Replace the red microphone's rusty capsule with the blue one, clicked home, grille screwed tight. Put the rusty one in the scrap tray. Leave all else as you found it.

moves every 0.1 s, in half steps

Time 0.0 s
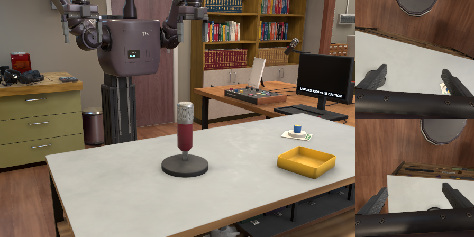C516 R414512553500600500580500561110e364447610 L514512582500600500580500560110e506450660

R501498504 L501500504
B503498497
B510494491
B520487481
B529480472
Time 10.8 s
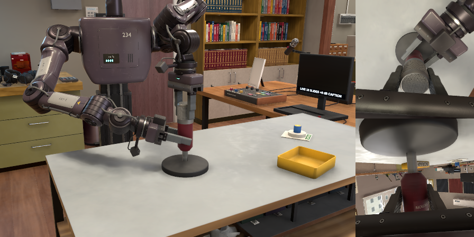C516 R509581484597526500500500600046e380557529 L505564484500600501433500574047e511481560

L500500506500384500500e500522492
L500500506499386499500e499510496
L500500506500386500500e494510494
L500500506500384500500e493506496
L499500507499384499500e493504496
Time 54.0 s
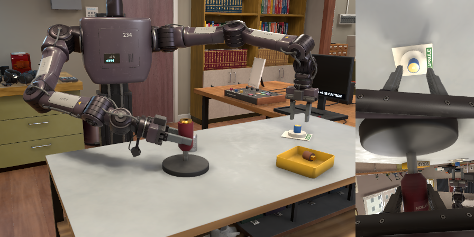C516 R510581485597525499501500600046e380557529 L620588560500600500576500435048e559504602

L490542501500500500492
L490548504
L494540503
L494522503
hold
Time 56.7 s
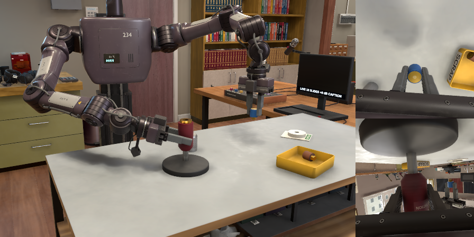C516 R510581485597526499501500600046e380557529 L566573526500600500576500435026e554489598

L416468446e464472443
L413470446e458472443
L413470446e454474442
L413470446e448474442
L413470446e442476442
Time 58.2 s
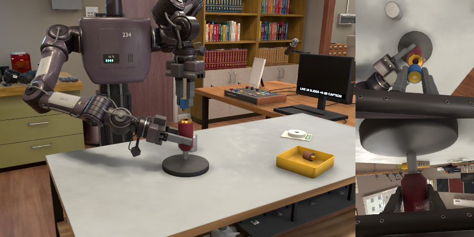C516 R510581485597526499501500600046e380557529 L505555484500600500576500435026e509477561

hold
L501498504
hold
L500502506
L503520506
L506538506
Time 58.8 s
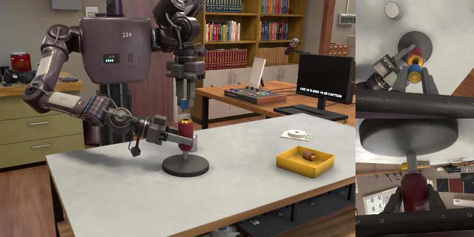C516 R510581485597526499501500600046e380556529 L505556485500600500576500435026e510478561

L504538504
L501526504
L499520504
L499522504
L499528504
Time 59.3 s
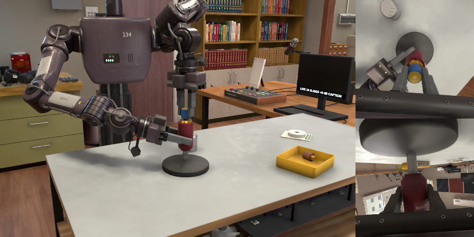C516 R510581485597526499501500600046e380556529 L505563485500600500576500435026e512481560

L500532503
L500536503
L500540503
L500540503
hold
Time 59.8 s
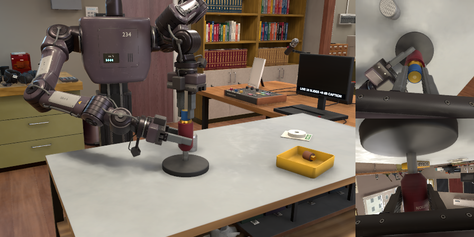C516 R510581485597526499501500600046e381556529 L505564485500600499576500435026e512482560

hold
L500518503
L500506503
L500500503
L500494503
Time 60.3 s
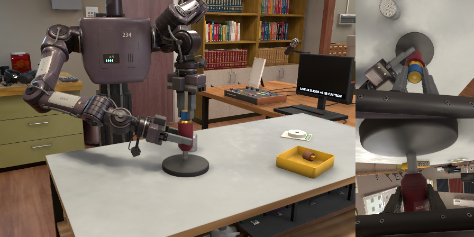C516 R510581485597526499501500600046e380557529 L505564485500600500576500435026e512482560

hold
hold
L499498504
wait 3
L499498504500500500518
hold
hold
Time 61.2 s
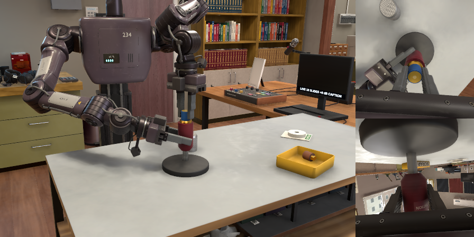C516 R510581485597526499501500600046e380557529 L505564485500600500576500435026e513481560

hold
hold
hold
L500492503
L500470503
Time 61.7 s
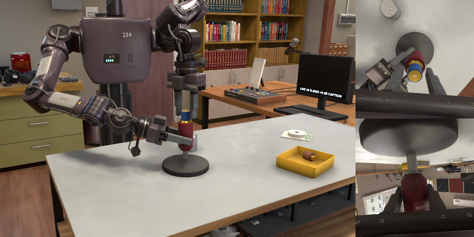C516 R510581485597526499501500600046e380557529 L505563485500600500576500435044e512481560

L501456507500500500524
L503466520
L505492537
L507520558
L508538574
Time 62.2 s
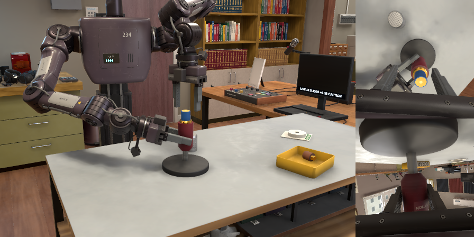C516 R510581485597526499501500600046e380556529 L507560494500600500576500435068e520477566

L509548581
L509552581e562512540
L508556579
L508558576
L507560572
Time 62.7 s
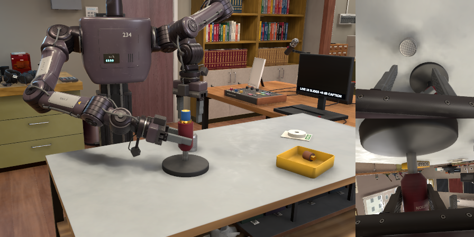C516 R510581485597526499501500600046e380556529 L509576515500600500576500435068e538480579

L505554562
L504544544
L501530524
L500514511
hold
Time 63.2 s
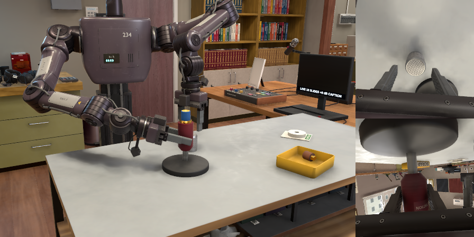C516 R510581485597526499501500600046e380556529 L510584523500600500576500435068e544485583

hold
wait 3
L501498499
hold
hold
hold
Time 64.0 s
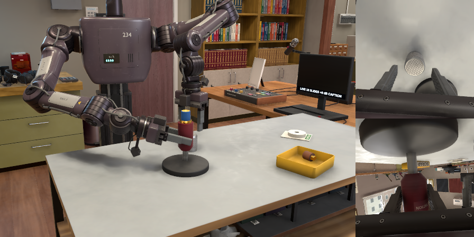C516 R510581485597526499501500600046e380556529 L511584523500600500576500435068e544485583

L497518503e492504489
L496538501
L497554500
L499560499500500500490e504548482
L499550501e504546484
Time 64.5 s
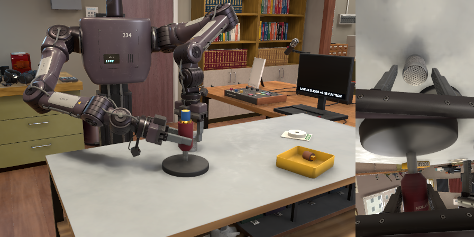C516 R510581485597526499501500600046e380557529 L510595523500600500576500435068e544491580

L500534503
L499516501
hold
hold
L499498501500500500484
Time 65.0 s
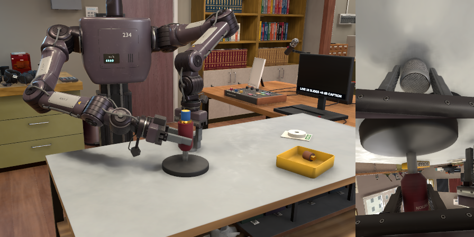C516 R510581485597526499501500600046e380557529 L510600523500600500576500435058e544495579

hold
hold
hold
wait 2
L499470501
L499440501
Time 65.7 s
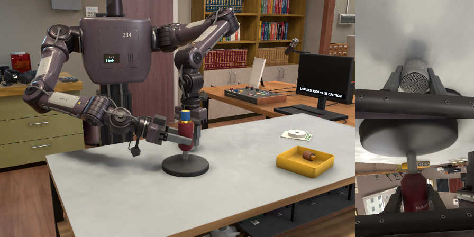C516 R510581485597526499501500600046e380557529 L510596523500600500576500435047e544494579

L499412501499498499500
L500398497500492500500
L497394483500468500500e484456504
L493398465500438500500e469450488
L489408446500416500500e448444473
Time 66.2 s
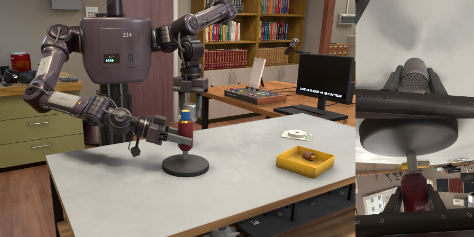C516 R510581485597526499501500600046e380556529 L510569517500600500593500463047e542482583

L489416432501402501500e431444461
L488426419500396500500e423462450
L487436412500394500500e414478441
L488450411500396500500e407498431
L488460411499400499500e400516430
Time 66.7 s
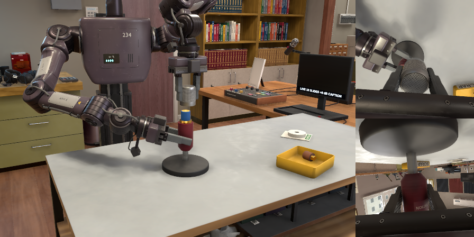C516 R510581485597526499501500600046e380557529 L506552494499600501582500557047e521473570

L489484432499418499500e414526441
L492502455499442499500e438532457
L499506479497470500500
hold
hold
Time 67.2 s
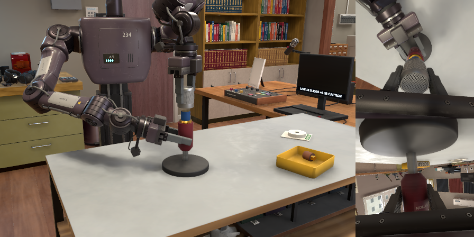C516 R510581485597526499501500600046e380557529 L505552485500600500556500583047e509477561

L501500504500500500500
hold
hold
hold
L500498506
L501506504
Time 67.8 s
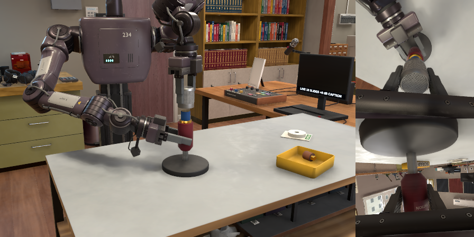C516 R510581485597526499501500600046e380556529 L505552485500600500556500583047e509477561

L506520503
L507534504
L504540504
L500536503
L500530503
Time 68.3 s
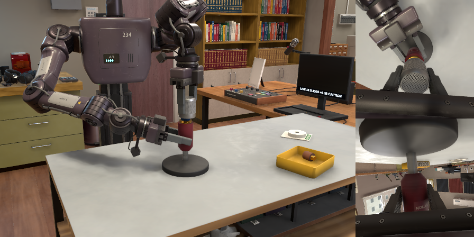C516 R510581485597526499501500600046e380556529 L506559484500600500556500583047e512481560

L500520506500526500500
L500508506500572500500e489492500
L500508503499604499500e486492497
L500508503499614499500
L501508504500616500500e490500496
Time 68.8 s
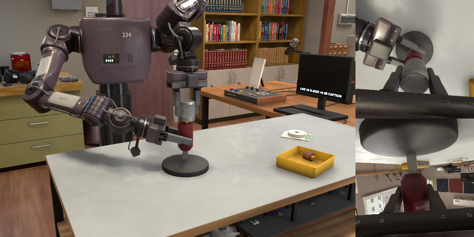C516 R510581485597526499501500600046e380556529 L506562484500600500596501529047e511479561

L501508504501616499500e492508494
L503508503499616499500e494506494
L503508503499616499500e496506496
L501508504499618499500e496508493
L501508504499616499500e497510491
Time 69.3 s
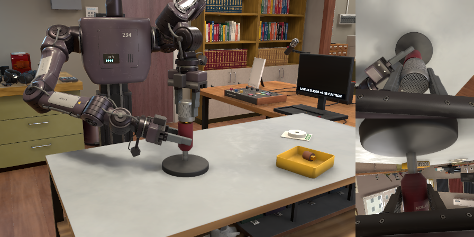C516 R510581485597526499501500600046e380557529 L506562485499600500570500429047e511479561

L501508504499616499500e497510491
L503508503499616499500e496508493
L503508503499616499500e494506494
L501508504499618499500e496508493
L501508504499616499500e496508493
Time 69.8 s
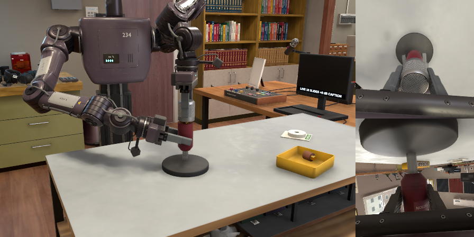C516 R510581485597526499501500600046e380557529 L506562485500600500470500405047e511479561

L501508504500616500500e494508494
L501508504499616499500e496508493
L501508504499616499500e497508494
L501508504499616499500e497510491
L501508504499616499500e497510491
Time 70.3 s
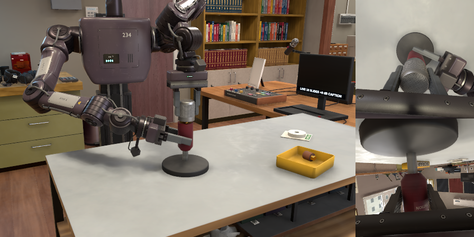C516 R510581485597526499501500600046e380557529 L506562484499600500402499482047e511479561

L501508504500616497500e494508494
L503508503500616497500e494510494
L501510504500616500500e494508494
L503510503500616500500e494506494
L501510504499618499500e497508494
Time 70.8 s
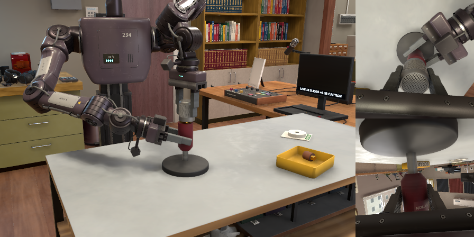C516 R510581485597526499501500600046e380557529 L506562484499600500430499572047e511478561

L501510504499616499500e497508494
L501510504500616497500e492500497
L501510504500616497500
L501510504500590500510
L503510506500544500500
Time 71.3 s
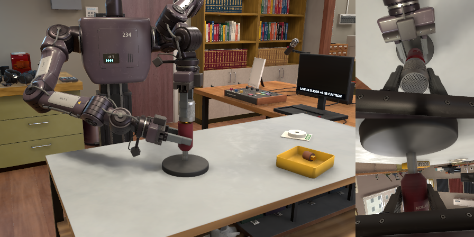C516 R510581485597526499501500600046e380556529 L506562484499600500534500594047e509475562

hold
hold
hold
hold
hold
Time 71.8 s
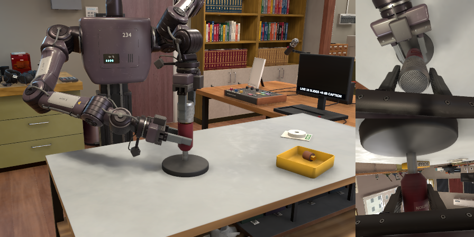C516 R510581485597526499501500600046e380557529 L506563485500600500539500592057e510475562

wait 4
L501500504
hold
hold
hold
L497500503500452500500
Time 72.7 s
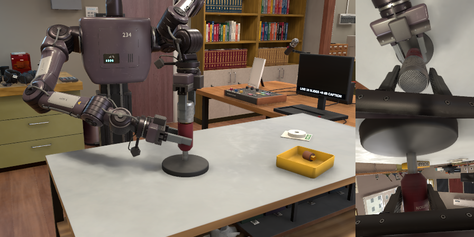C516 R510581485597526499501500600046e380557529 L506563485500600500539500592057e510475562

L497500503500404500500
L500500503500388500500
L501498504500386500500
L500498506500386500500
L499500504500384500500
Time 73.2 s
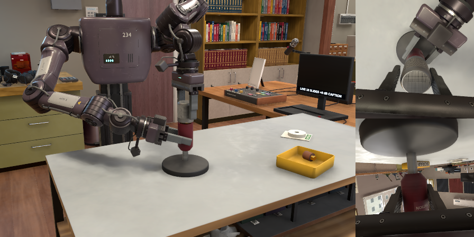C516 R510581485597526499501500600046e380557529 L506563485500600500444500583057e513481560

L499500504500384500500e493516490
L499498504500386500500e490504496
L499498504500388500500e490502496
L499500504500386500500e492506494
L499500504500384500500e493508493
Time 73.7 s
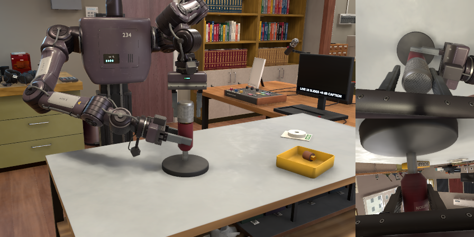C516 R510581485597526499501500600046e380557529 L506563485500600500401500488057e513483560

L499500504500386500500e494506494
L500498503500386500500e493504496
L499498504500386500500e492506494
L497498503500386500500e493506496
L499500504500384500500e493504496
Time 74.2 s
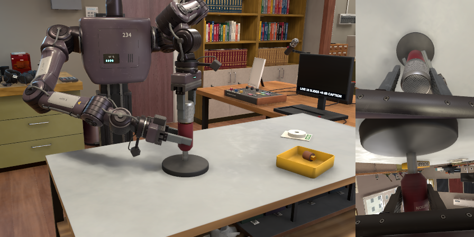C516 R510581485597526499501500600046e380557529 L506563485500600500454500411057e513483560

L499500504500384500500e493506496
L499498504500386500500e493506496
L500498503500386500500e492504494
L500500503500386500500e493506493
L499500504500384500500e494508494
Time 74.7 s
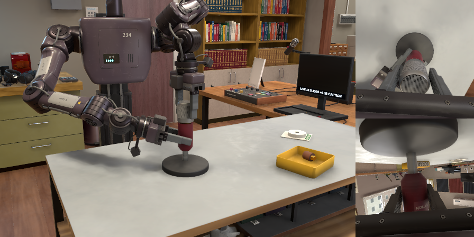C516 R510581485597526499501500600046e380557529 L506563485500600500566500425057e513482560

L499500504500386500500e494508494
L499498504500386500500e493506496
L500498506500384500500e493504496
L500500506500384500500e493502496
L500498503500386500500
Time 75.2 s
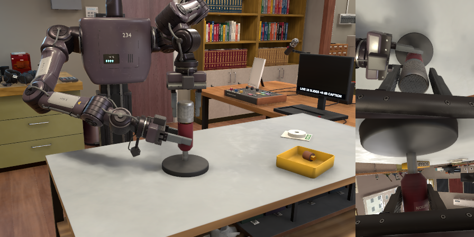C516 R510581485597526499501500600046e380557529 L505563485500600500597500524057e513482560

L500498503500386500500e496520490
L499500504500392500485
L499500504500432500500
L501500504
hold
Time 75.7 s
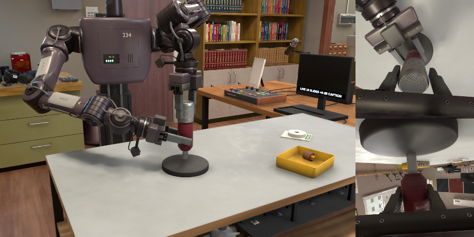C516 R510581485597526499501500600046e380557529 L505563485500600500556500583052e514486559

hold
hold
hold
hold
L501498507500548500500
L501498507500596500500
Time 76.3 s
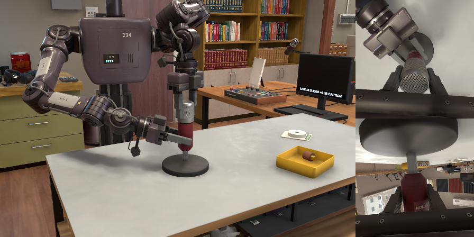C516 R510581485597526500500500600046e380557529 L505563485500600500567500574048e514485559

L501498507500614500500e486480503
L501498507500616500500
L501498507500618500500
L501498507500618500500
L501498507500616500500
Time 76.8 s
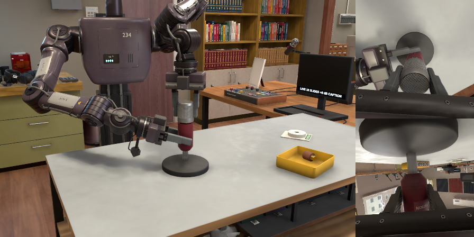C516 R510581485597526500501500600046e380557529 L505563485500600500594500465048e512479561

L501498507500616500500e494502497
L501498507500616500500e497510494
L501498507500618500500e494506494
L501498507500618500500e493504496
L501498507500616500500e496506496
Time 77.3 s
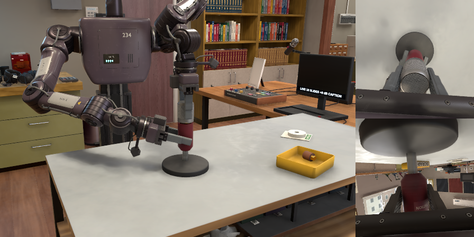C516 R510581485597526500501500600046e380557529 L505563485500600500513500401048e511478561

L501498507500616500500e496506496
L501498507500616500500e494504494
L501498507500616500500e494506494
L501498507500618500500e497508494
L501498507500618500500e496506496
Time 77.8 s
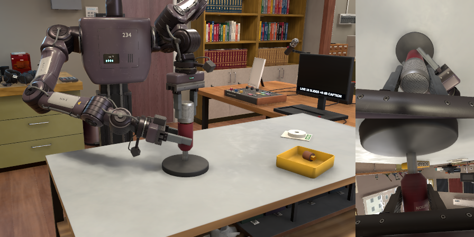C516 R510581485597526500501500600046e380557529 L505563485500600500418500443048e511479561

L501498507500616500500e493504496
L501498507500616500500e494506494
L501498507500616500500e497506494
L501498507500616500500e494506494
L501498507500618500500e493504496
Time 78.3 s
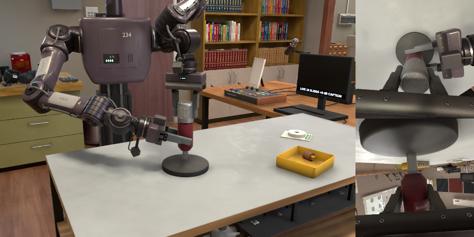C516 R510581485597526499501500600046e380557529 L505563485500600500411500545048e511478561

L501498507500618500500e496508496
L501498507500616500500e497508494
L501498507500616500500e494506494
L501498507500618500500
L501498507500618500500e487490501
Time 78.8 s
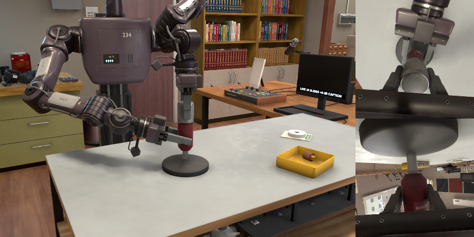C516 R510581485597526499501500600046e380557529 L505563485500600500499500600048e511478562

L501498507500608500510
L501498507500568500509
hold
hold
L501498507500502500500
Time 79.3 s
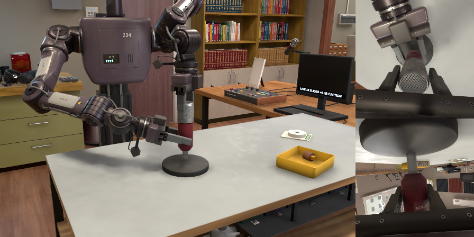C516 R510581485597526500500500600046e380557529 L505563485500600500539500592057e510475563

hold
hold
hold
hold
L500500503500452500500
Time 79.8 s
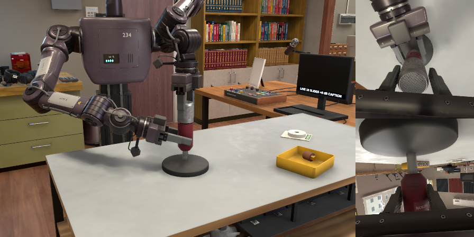C516 R510581485597526500500500600046e380557529 L505563485500600500535500594057e510475563

L500500503500404500500
L500500503500386500500
L500498503500384500500
L500498503500386500500
L500500503500386500500
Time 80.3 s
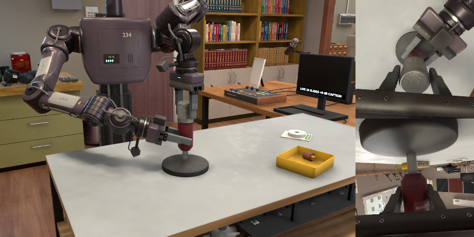C516 R510581485597526500501500600046e380557529 L505563485500600500435500576057e513481561

L499500504500386500500e497514491
L499500504500386500500e493504496
L500498506500386500500e492504494
L500498503500384500500e492506494
L500498503500384500500e492504494
